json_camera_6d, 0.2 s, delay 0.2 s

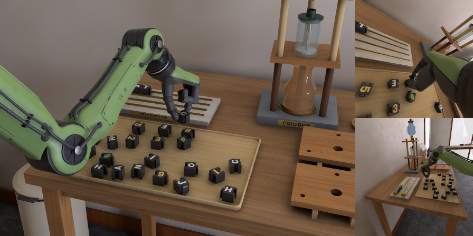R 9 -13 1103, 7 91 42, 74 -33 59, 9, tips 15 29 124, 15 63 125, 7 44 65, -10 42 56. Base. Camera 596, 0 -87 -49
{"arm": {"position": [0.009, -0.013, 1.103], "rotation": [-0.667, -0.270, 0.695, 0.742, -0.325, 0.586], "gripper": 0.009, "thumb": [0.015, 0.029, 0.124], "index": [0.015, 0.063, 0.125], "middle": [0.007, 0.044, 0.065], "ring": [-0.010, 0.042, 0.056]}, "base": [0.000, 0.000, 0.000]}

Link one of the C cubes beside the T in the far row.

{"arm": {"position": [-0.031, -0.062, 1.190], "rotation": [-0.849, -0.168, 0.501, 0.521, -0.421, 0.742], "gripper": 0.000, "thumb": [0.016, 0.044, 0.120], "index": [0.017, 0.048, 0.120], "middle": [0.007, 0.045, 0.063], "ring": [-0.010, 0.043, 0.056]}, "base": [0.000, 0.000, 0.000]}
